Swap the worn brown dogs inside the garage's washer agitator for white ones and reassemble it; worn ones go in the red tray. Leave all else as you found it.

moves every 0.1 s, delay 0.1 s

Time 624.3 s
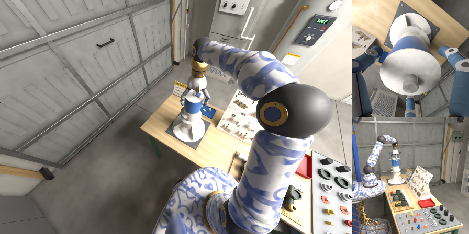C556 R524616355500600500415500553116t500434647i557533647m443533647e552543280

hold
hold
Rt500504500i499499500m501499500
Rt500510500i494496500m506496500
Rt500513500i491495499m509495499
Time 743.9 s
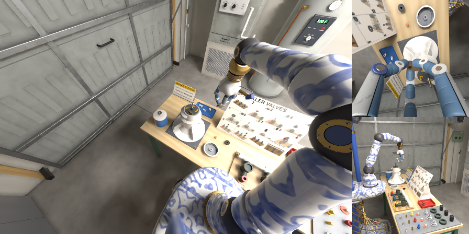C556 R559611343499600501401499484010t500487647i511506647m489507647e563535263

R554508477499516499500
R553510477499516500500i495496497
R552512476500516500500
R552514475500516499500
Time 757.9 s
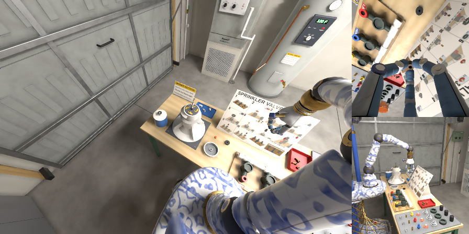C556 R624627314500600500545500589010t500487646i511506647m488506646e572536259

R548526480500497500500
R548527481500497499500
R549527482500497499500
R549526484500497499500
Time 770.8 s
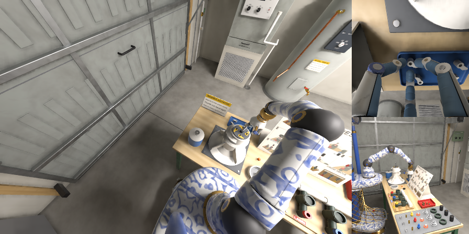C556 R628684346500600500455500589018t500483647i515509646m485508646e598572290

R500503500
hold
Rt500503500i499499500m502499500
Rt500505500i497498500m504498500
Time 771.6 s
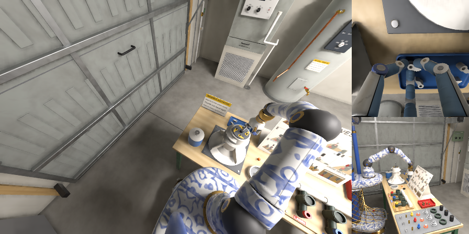C556 R628686346500600500455500589011t500488647i513508647m488507647e598573290

Rt500504497i494496496m506496496
Ri494497497
Rt500503499i496498498m503498498
hold
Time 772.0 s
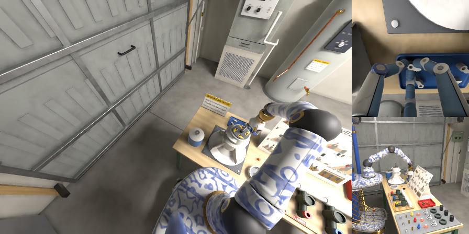C556 R628686346500600500455500589010t500488646i512507646m489506646e598573290

hold
R500490500
R500479499
R497466498
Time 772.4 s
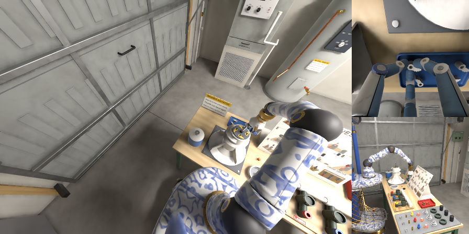C556 R628682346500600500455500589010t500488647i512507646m489506646e597570289

R494457497500499500500
R491450495500498499500t500503498m505498498
R488448493500498500500t500504498i495497498m505497497
R487447492499498500500m506497497
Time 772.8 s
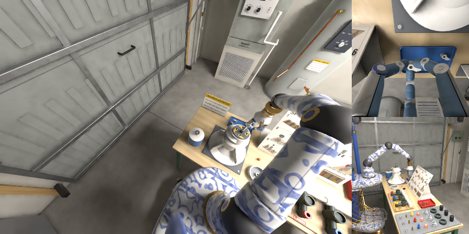C556 R626665344501600501453500589010t500488646i512507646m489506646e593561284

R486448492499498500500
R484448491499498501500
R483449491500498501500
R481449490500498501500
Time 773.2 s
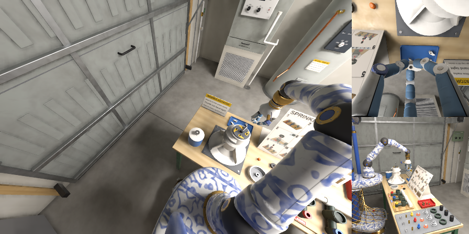C556 R620644340501600501451500587010t500488646i512507646m489506646e585550276

R479450489499498500500
R477452488499498500500
R474454486499498500500
R470459483499498501500
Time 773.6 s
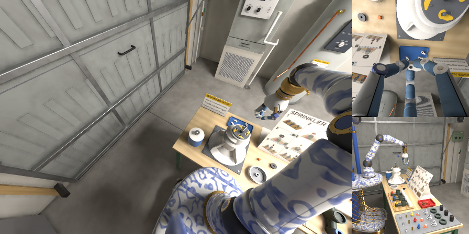C556 R609621335501600501449500586010t500488646i512507646m489506646e574538264

R465464482499498501500
R461476480499498501500
R460489479500498501500
R468504483
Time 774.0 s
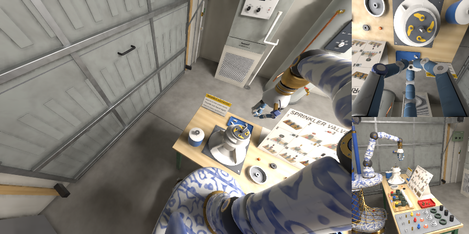C556 R594611326501600501446500584010t500488646i512507646m489506646e562532253

R479512489499499500500
R490511496499499500500
hold
hold
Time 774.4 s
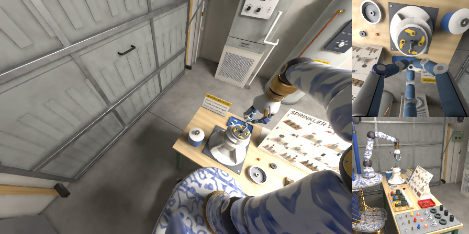C556 R588614323501600500445500584010t500488646i512507646m489506646e559531250

hold
R501510500500501501500
R501520500500502501500
R501526500i494497497m505498498
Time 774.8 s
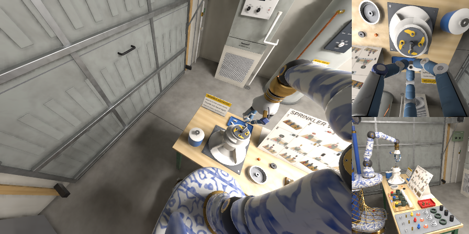C556 R588618323500600500446500584010t500488646i512507646m489506646e560532252

R500526500
R500522500
R500516500
R500509500
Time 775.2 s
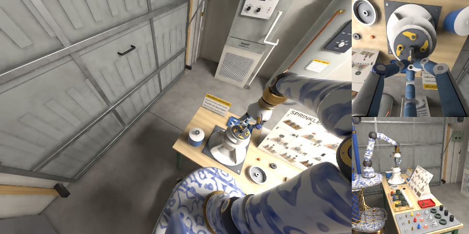C556 R589627324500600500447500585010t500488646i512507646m489507646e562533254

hold
hold
hold
R500500500
R500502500
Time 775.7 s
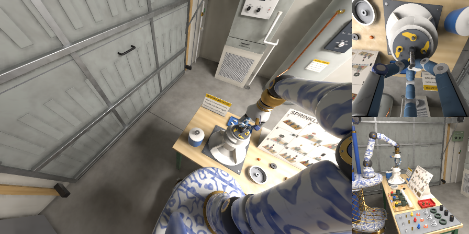C556 R589628324500600500447500585010t500488646i512507646m489507646e563533254

R500504500
R500504500
R500504500
R500504500
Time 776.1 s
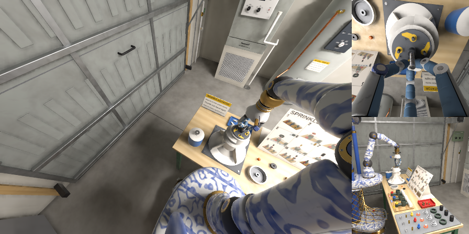C556 R589630324500600500447500585010t500488646i512507646m489507646e563533255

R500503500
hold
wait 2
Rt500502499i497498499m503498499
Rt500501500i499500500m501500500
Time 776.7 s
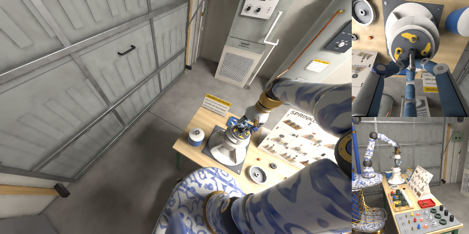C556 R589631324500600500447500585010t500488646i512507646m489507646e563533255

Rt500499500i501501500m499501500
Rt500498500i501501500m498501500
Rt500497500i502501500
Rm498501500
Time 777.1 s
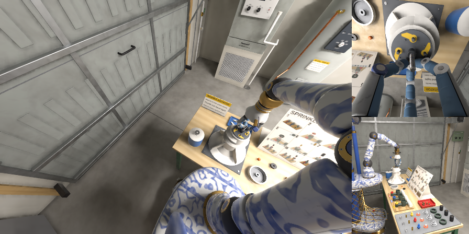C556 R589631324500600500447500585013t500487646i514509646m487508647e563533255

Rt500497500
hold
R500494500
R500483500t500499500m499500500
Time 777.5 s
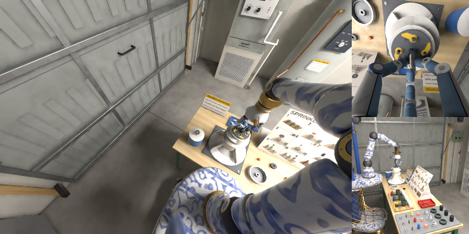C556 R588630323500600500447500585018t500483647i515509647m486508647e563533255

R500471500
R500464500
R501464502
R504469507499501500500
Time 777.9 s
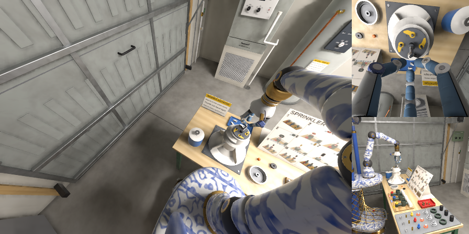C556 R589617324500600501447499585018t500483647i515509647m485508647e560532251

R509479518499503500500
R515491533500504500500
R518507541500504500500
R519523544500504500500
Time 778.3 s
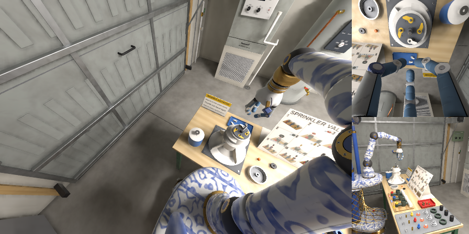C556 R594612335500600500451500587018t500483647i515509647m485508647e567535261

R518535541501504500500
R516542537501504499500
R515546532501504499500
R513549529501505500500
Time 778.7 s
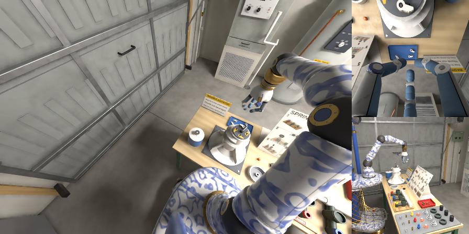C556 R600626349500600499455501589018t500483647i515509647m485508647e574543273

R512552526501505500500
R510553523501504499500
R509555519501504499500
R508556515501505500500
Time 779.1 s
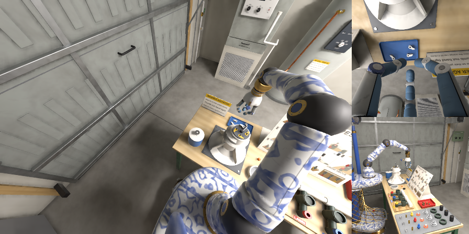C556 R605650360500600499462501592018t500483647i515509647m485508647e582558289

R506556510501505500500
R504557505501504499500
R502553499501504499500
R500544494501503500500
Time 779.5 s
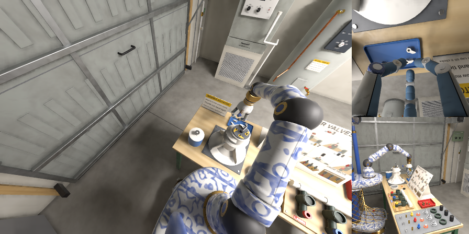C556 R607672363500600499468501595018t500483647i515509647m485508647e585569297

R499529493501502500500
R499514495
hold
hold
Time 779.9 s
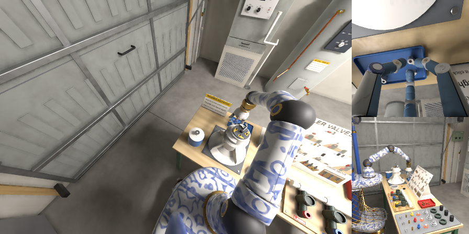C556 R607680361500600500469500595018t500483647i515509647m485508647e586572298

hold
R500505501
R500511501
R500514500
R500512499
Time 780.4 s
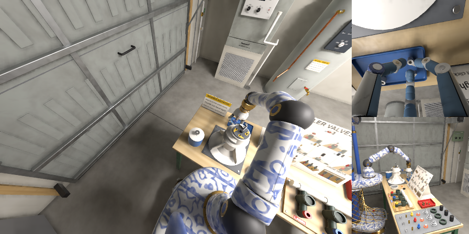C556 R607683362500600500469500595018t500483647i515509647m485508647e587574299

R500507500
hold
hold
Rt500503500i498498500m503499500
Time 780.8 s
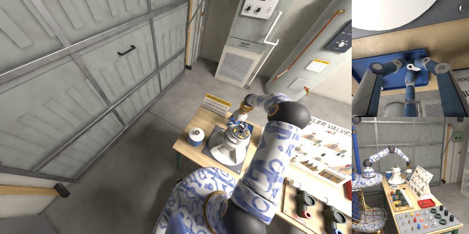C556 R607686362500600500469500595018t500483647i515509647m485508647e587575300

Rt500505500i496497500m505497500
Ri496497500
Rt500505500i495497500m505497500
Rt500501500i498499499m503499499
Rt500504497i494496496m507496496
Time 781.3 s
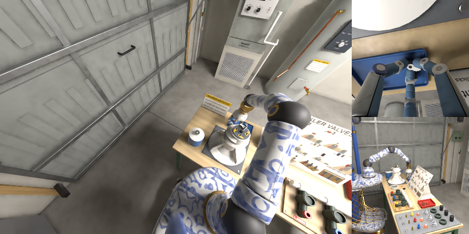C556 R607686362500600500469500595011t500487647i512507648m488507648e587575300

Rt500505497i493496495m507496495
hold
Ri494497497m506497497
hold
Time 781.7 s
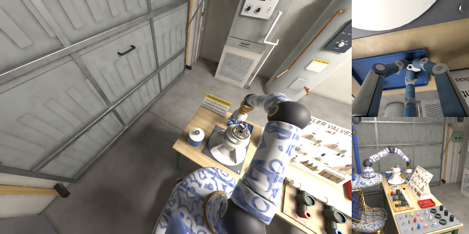C556 R607686362500600500469500595010t500487646i512506646m489506646e587575300

hold
R500490500500501500500
R500479499500503500500
R499467498500508500500
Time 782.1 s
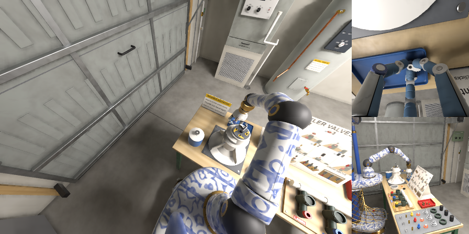C556 R607682362500600500471500596010t500487646i512507646m489506647e586573298

R499459495500513500500
R498454492500517500500
R498452488500519500500
R497452487500519500500
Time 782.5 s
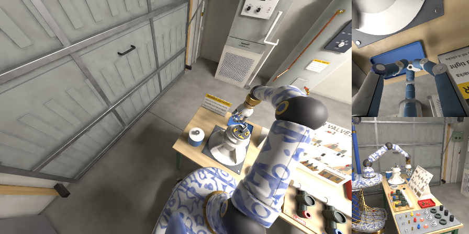C556 R606664358500600501493499600010t500487646i512507646m489506647e582561292

R497452485499519500500
R496451484499519501500
R495452483499519501500
R495453482499519500500
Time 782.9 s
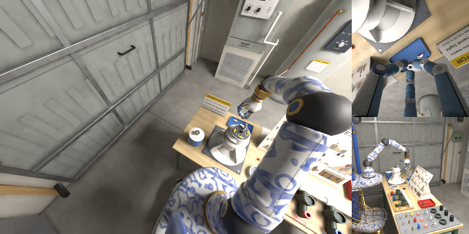C556 R604646353500600501517499598010t500487646i512507646m489506647e577552285

R494454480499519500500
R493455478500519500500
R493457476499519500500
R491458473499519500500
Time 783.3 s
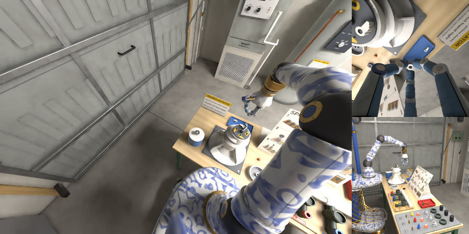C556 R601625343500600501546499589010t500487646i512507646m489506647e569540272

R489461470499519500500
R487467466500518500500
R485474462499518501500
R483486458499519501500
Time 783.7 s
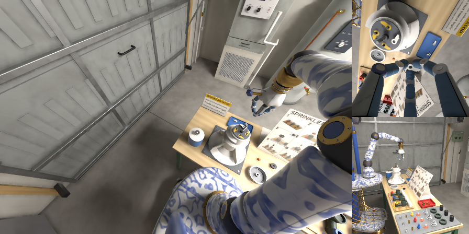C556 R597612331501600501566499575010t500487646i512507646m489506647e563535261

R482498458499518500500
R486509468499514500500
R491514479499511500500
R496511490
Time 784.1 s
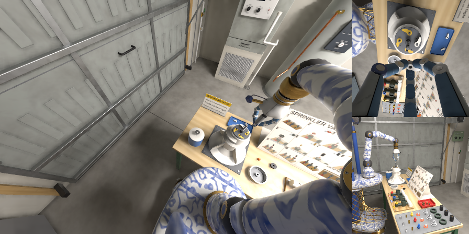C556 R591613315500600501582499557010t500487646i512507646m489506647e555530245

R499504497
hold
hold
R500509500
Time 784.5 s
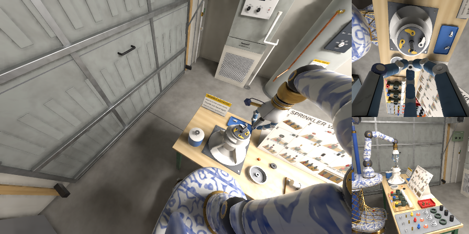C556 R590614315500600500583500555010t500487646i512507646m489506647e555530245

R500519501500498500500
R500526501
R500527500
R500522500
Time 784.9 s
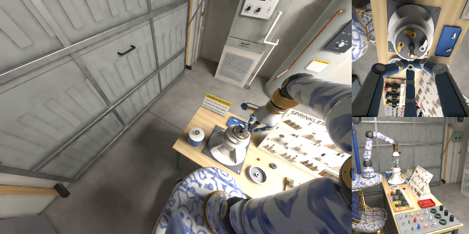C556 R590624315500600500582500557010t500487646i512507646m489506647e556531248

R500516500
R500509500
hold
R500500500
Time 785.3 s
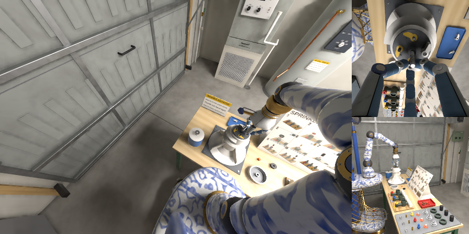C556 R590628315500600500582500557010t500487646i512507646m489506647e557531250

Ri495496498m506496497
hold
R500501500
R501503500
R501504500
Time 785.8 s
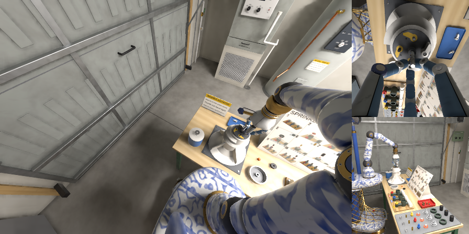C556 R590629315500600500582500557010t500487646i512506647m489506647e557531250

R500504500500500501500
R499504500
R500504500
R500503500
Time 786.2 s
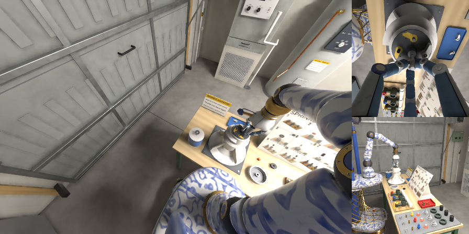C556 R590631315500600500582500557010t500487646i512506647m489506647e557531251

hold
hold
hold
Rt500502499i497498499m503498499
Rt500499500i499500500m501500500
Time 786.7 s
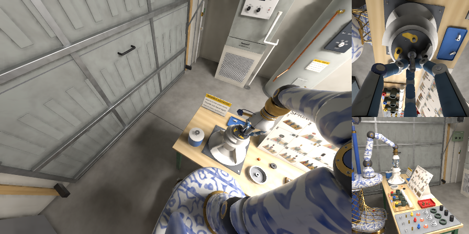C556 R590631315500600500582500557010t500487646i512506647m489506647e558531251

Ri501500500m499500500
Rt500498500i502501500m499501500
Rt500498500m498501500
Rt500497500i503502500m497502500
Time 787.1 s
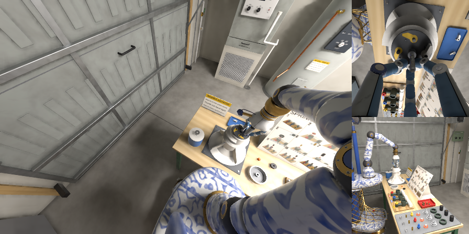C556 R590631315500600500582500557013t500485647i513507647m488507647e558531251

Rt500498500
hold
hold
Ri500500499
